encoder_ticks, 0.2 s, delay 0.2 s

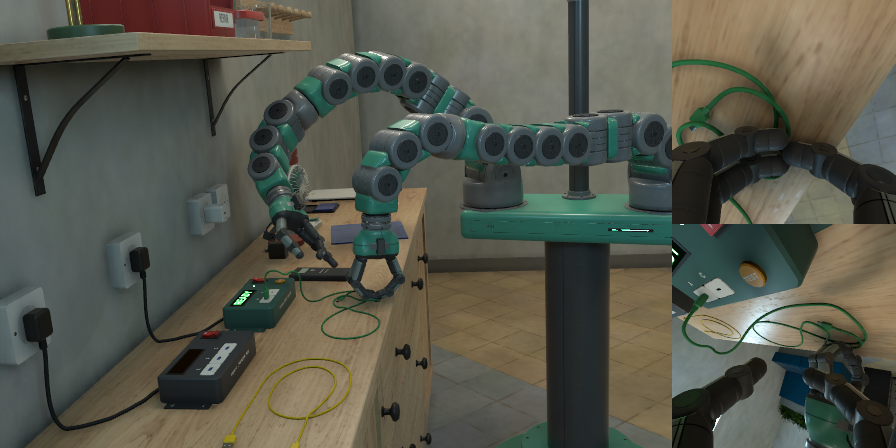R joints 51 18 -9 18 70 24 119, 721 -443 896, 52 61 -60, -85 32 -41, 66, tips 0 -24 146, 12 96 134, -12 24 147. L joints -41 30 1 -4 0 33 -15, 698 -307 801, 7 -5 -100, -60 80 -8, 0, tips 0 8 130, 12 -5 130, -12 -3 132. Camera 1986 239 1279, -88 -42 -22, -42 91 -8
2628,2249,1946,2248,2844,2325,3403,66,0,-24,146,12,96,134,-12,24,147,1586,2389,2062,2007,2049,2426,1877,0,0,8,130,12,-5,130,-12,-3,132

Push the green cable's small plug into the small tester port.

2628,2249,1946,2247,2844,2325,3403,67,0,-24,146,12,96,134,-12,24,146,1587,2390,2061,2003,2049,2430,1877,0,0,5,128,12,-2,129,-12,2,129
